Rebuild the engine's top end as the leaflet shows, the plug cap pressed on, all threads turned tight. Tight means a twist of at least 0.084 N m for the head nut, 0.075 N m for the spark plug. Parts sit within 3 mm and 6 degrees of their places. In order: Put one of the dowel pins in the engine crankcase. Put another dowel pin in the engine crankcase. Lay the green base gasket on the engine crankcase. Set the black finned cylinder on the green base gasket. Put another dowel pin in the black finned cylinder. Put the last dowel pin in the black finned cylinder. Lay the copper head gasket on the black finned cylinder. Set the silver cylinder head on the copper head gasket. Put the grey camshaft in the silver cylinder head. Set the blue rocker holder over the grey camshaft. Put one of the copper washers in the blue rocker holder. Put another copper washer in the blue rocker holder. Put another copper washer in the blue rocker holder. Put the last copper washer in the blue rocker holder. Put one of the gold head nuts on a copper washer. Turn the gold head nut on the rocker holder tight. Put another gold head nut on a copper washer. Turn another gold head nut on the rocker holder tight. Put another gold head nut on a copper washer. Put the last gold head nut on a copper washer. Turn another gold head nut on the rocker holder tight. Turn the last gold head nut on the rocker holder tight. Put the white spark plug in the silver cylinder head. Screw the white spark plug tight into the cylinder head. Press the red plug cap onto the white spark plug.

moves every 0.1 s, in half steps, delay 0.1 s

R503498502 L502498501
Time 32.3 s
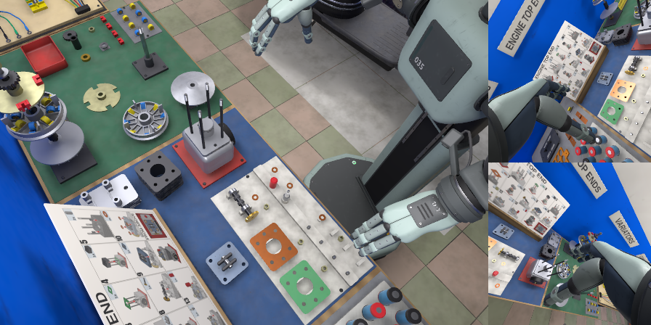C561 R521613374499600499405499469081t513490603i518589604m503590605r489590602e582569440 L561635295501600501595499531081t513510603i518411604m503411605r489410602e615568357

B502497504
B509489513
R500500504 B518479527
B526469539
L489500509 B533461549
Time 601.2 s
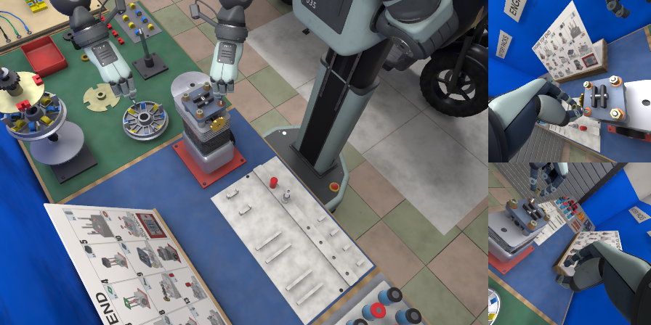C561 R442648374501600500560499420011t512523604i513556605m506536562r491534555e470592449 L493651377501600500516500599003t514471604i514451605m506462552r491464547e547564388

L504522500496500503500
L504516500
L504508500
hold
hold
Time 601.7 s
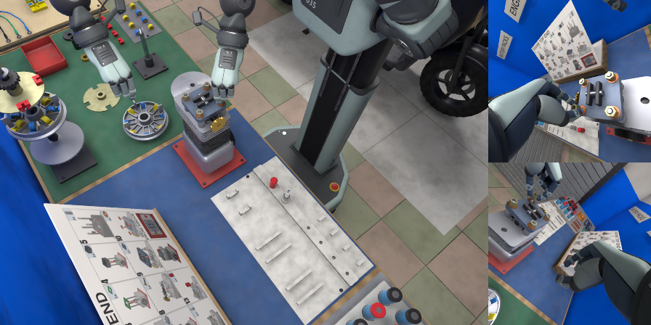C561 R442648374501600500560499420011t512523604i513556605m506536562r491534555e470592449 L493656377499600497517503599002t513471604i514451605m506462552r491464547e544566388

L504506502
L502512501
L502510501
hold
hold
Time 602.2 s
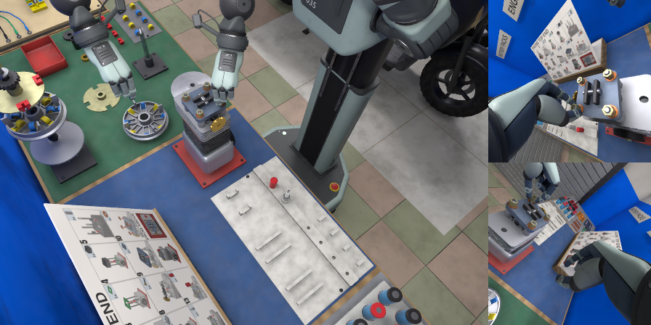C561 R442648374501600500560499420011t512523604i513556605m506536562r491534555e470592449 L493657377499600497516503599002t513471604i514450605m506462552r491464547e543567388

L504500500500512500500
L504500500500530500500
L504500500500560500500
L503500499499588497500
L503500499499600497500t502490497
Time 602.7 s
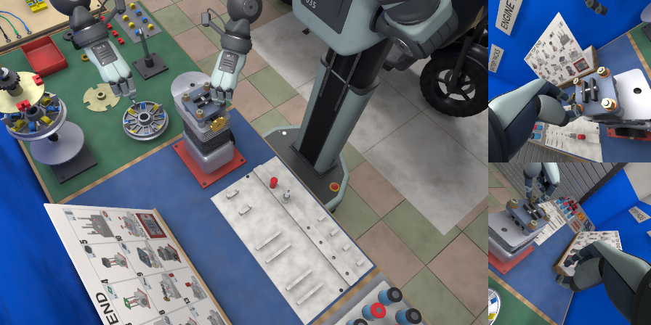C561 R442648374501600500560499420011t512523604i513556605m506536562r491534555e470592449 L493658377499600497539503592002t513471604i514450605m506462552r491464547e547565384

L504500500498602499500
L504500500498600499500e565516383
L503500499497598496500
L503500499497600496500
L504500500497602496500
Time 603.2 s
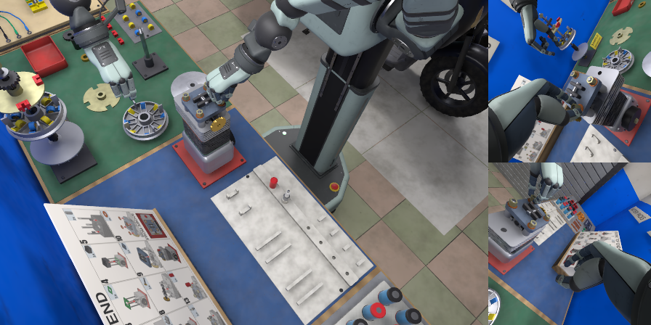C561 R442648374501600500560500420011t512523604i513556605m506536562r491534555e470593449 L493658377499600498597502524002t514471604i513450605m506462552r491464547e564565358

L504500502497604496500
L502502501497606496500
L504502502499606497500
L504502502497604496500e463528492
L504502502497604496500
